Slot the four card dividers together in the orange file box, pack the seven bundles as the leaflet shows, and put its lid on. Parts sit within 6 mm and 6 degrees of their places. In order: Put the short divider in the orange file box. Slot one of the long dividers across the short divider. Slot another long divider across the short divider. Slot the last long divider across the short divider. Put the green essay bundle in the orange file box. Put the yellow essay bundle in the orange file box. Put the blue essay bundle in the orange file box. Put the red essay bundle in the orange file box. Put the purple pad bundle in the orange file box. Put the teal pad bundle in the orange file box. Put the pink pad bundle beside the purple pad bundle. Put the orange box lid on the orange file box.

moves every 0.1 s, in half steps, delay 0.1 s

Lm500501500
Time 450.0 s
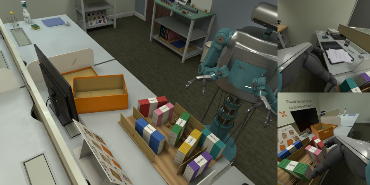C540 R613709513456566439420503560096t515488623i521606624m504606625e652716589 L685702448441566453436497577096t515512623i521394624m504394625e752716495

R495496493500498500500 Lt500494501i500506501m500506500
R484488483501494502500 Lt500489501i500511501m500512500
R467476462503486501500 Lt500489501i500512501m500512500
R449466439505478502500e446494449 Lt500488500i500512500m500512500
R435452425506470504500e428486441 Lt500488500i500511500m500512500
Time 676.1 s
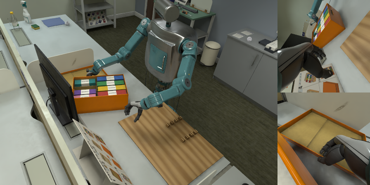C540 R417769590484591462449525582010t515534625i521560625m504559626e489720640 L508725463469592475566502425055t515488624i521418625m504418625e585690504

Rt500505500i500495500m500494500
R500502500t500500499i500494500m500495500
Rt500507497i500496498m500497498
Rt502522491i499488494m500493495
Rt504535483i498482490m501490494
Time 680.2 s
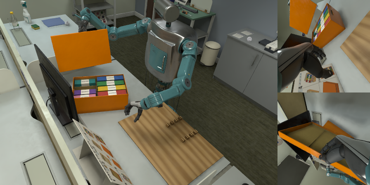C540 R408663606499481402507598481000t515541623i521553625m501553625e463691671 L508725463469592475566502425055t515488624i521418625m504418625e585690504

hold
R507502491500502500500
R515502479500504500500
R528504458500506500500m501487492
R538508441500508500500
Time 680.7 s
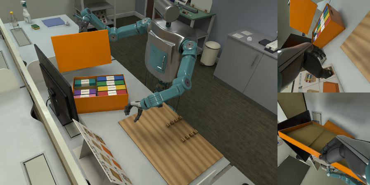C540 R409663604497481402507598481000t515541623i520553625m504553625e463693670 L508725463469592475566502425055t515488624i521418625m504418625e585690504

R546508429501508502500
R552508422499510503500
R554510421498510501500
R554508421500510500500
R552508422500510500500
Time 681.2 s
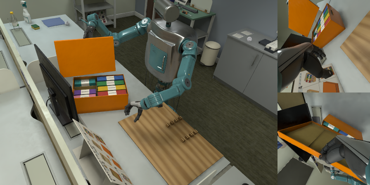C540 R421666586489481402504598481000t515541623i520553625m504553625e468702663 L508725463469592475566502425055t515488624i521418625m504418625e585690504

R552508422500510500500
R552510422498508501500
R551510425499508503500e534522430
R547510431501508502500e541522420
R544508434500506500500e540516429
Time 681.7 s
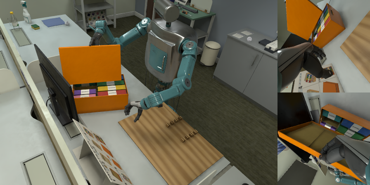C540 R435668565481481404501598480000t515541623i520553625m504553625e474708649 L508725463469592475566502425055t515488624i521418625m504418625e585690504

R538510441e536512442
R534510447500502500500t504532483m501486492e536510451
R533512449e532508457
R532510452e530506464
R525508461e523504473
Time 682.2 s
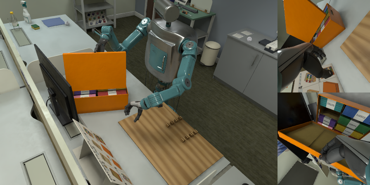C540 R445671549478481404500598481000t515541623i520553625m503553625e484711633 L508725463469592475566502425055t515488624i521418625m504418625e585690504

R518504475e517502482
R508504488e509502490
R502502495
hold
hold
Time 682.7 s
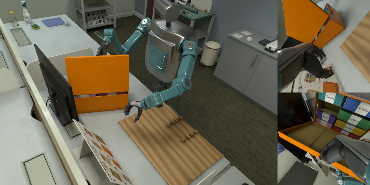C540 R449672543478481404500598481000t515541623i520553625m503553625e488711629 L508725463469592475566502425055t515488624i521418625m504418625e585690504

hold
hold
hold
R504502494
R506506489499500498500
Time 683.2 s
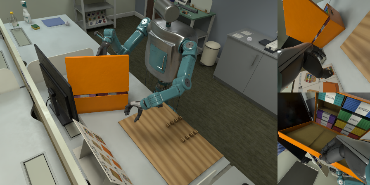C540 R449672543478481404500598481000t515541623i520553625m503553625e488711629 L508725463469592475566502425055t515488624i521418625m504418625e585690504

R506510489
R503512497
R498514516495498498500
R492518538490498496500
R487524557486498493500e503540555
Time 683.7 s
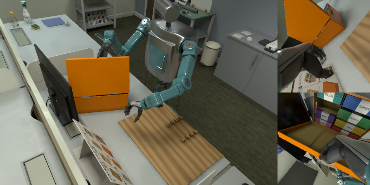C540 R450675543478480405502598479000t515541623i520553625m503553625e489713629 L508725463469592475566502425055t515488624i521418625m504418625e585690504

R485530569483498490500e506544567
R486536571481498491500
R487542568481496491500
R488546566481496491500
R487550562482496492500
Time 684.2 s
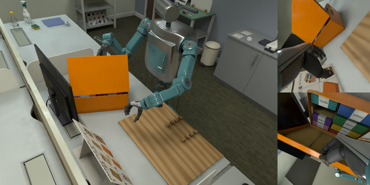C540 R446684562478466409511592463000t515541623i520553625m503553625e496728648 L508725463469592475566502425055t515488624i521418625m504418625e585690504

R488556559482496492500e527534571
R488560555482494492500e520526589
R489564552482494492500e521520582
R489566548482494492500e532518556
R492570542482494492500
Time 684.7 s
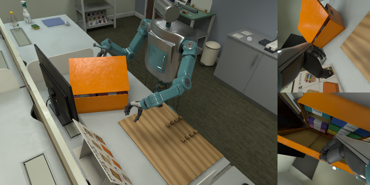C540 R443697576479453414519584449000t515541623i520554625m503553625e501734664 L508725463469592475566502425055t515488624i521418625m504418625e585690504

R492572538482494492500e534512529
R494576533482494492500t504531484m502485491e522508528
R493578529482494494500e519506514
R494578522482494494500e509502507
R496574517483494496500e503500501
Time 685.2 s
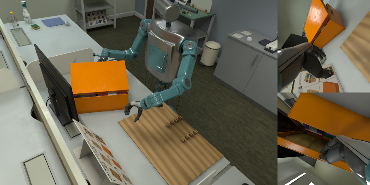C540 R441716586479440423527572436000t515542623i520554625m504554625e509737671 L508725463469592475566502425055t515488624i521418625m504418625e585690504

R496558512488496496500
R499538507493496499500
R499518503t503529485i499474486m500484490
R500508500502500499500
R500502500
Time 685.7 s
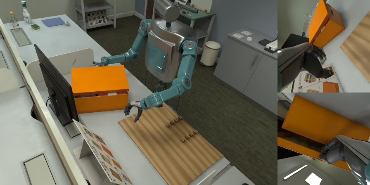C540 R440729590481432429531564430000t515543623i520555626m505554626e509737670 L508725463469592475566502425055t515488624i521418625m504418625e585690504

hold
hold
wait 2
R500506500
R500512500500500500500e494498507
R499514498497498499500e490496508
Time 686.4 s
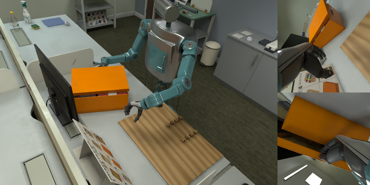C540 R440730590480432430531564430000t515543623i521555626m505554626e510737670 L508725463469592475566502425055t515488624i521418625m504418625e585690504

R497516499e489496505
R497516499500500500500e494498500
R497512499500500500500
R499508498t503528485i498473485m500483489
R500504500502500499500
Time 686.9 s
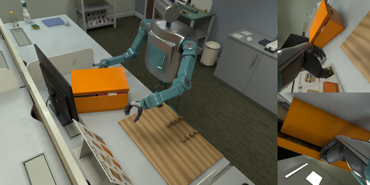C540 R440733590480430431532562428000t515543623i521556626m505554626e508737670 L508725463469592475566502425055t515488624i521418625m504418625e585690504

hold
hold
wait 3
R500506500500502500500t503527486i498472485
R500512500
R500516500499502498500
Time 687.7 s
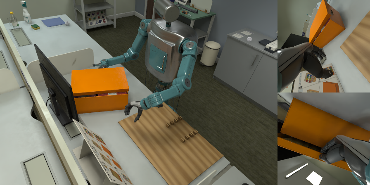C540 R440734590479430432532561427000t515543623i521556626m504554626e508737670 L508725463469592475566502425055t515488624i521418625m504418625e585690504

R499518498499502498500e498498501
R499518498e492496506
R498518501500500500500e489496505
R500518500500498500500
R499518498
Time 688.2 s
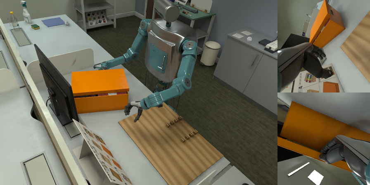C540 R440738590477428434531559425000t515542623i521556626m504554626e507736669 L508725463469592475566502425055t515488624i521418625m504418625e585690504

R499516498502496499500
R500514500
R500510500
R499504498503500501500
hold
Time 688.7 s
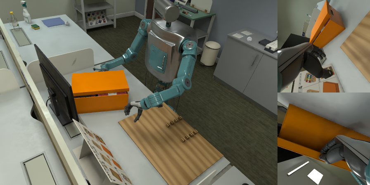C540 R440742589478428435533558425000t515542623i521556626m504554626e505736667 L508725463469592475566502425055t515488624i521418625m504418625e585690504

R500502500
Rt504527487i498471483m501482488
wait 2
Rt501514495i498484494m500491495
Rt499500500i499500500m499500500
Rt500499500i500501500m500501500
Rt500498500i501501500m500501500
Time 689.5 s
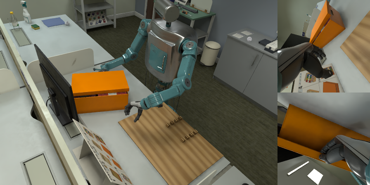C540 R440742589478428434533558425001t515542623i521559627m504556627e505736667 L508725463469592475566502425055t515488624i521418625m504418625e585690504

Rt500497500i500501499m500501499
Rt500497500i500501499m500502499
Rt500489501i500507499m500510499
Rt500486501i500508499m500510499
Rt500489501i500506499m500507499
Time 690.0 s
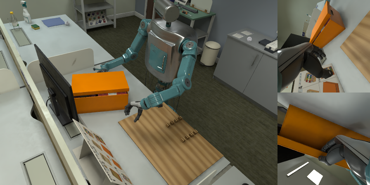C540 R440742589479428434533559426018t515532624i521565625m504564625e505736667 L508725463469592475566502425055t515488624i521418625m504418625e585690504

Rt500496501i500501500m500501500
R500502500503502503500
R500506500509504507500t500502500
R501514502516510513500t500501500i500499500
R499520503525516518500
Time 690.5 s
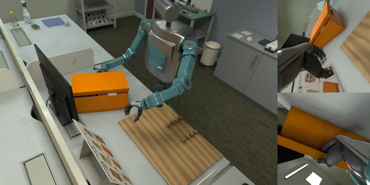C540 R440744589480432430527565429023t515528624i521566625m504565625e507736669 L508725463469592475566502425055t515488624i521418625m504418625e585690504

R498520510530516520500
R498512522531510517500
R497504534531506511500
R497500540529502507500
R499492535524500505500
